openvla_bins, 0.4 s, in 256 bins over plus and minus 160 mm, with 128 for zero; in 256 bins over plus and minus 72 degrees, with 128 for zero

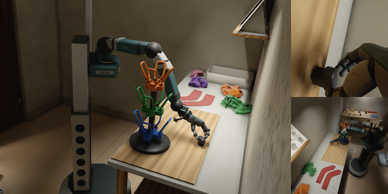R 331 235 1611, 18 89 -41, 95 -6 30, 37, tips 15 21 124, 21 72 125, 5 72 125. Base. Camera 1727, 7 -92 -39

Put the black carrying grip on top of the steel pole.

127 134 130 128 128 128 65 128 132 128 128 124 128 128 122 128 128 128 128
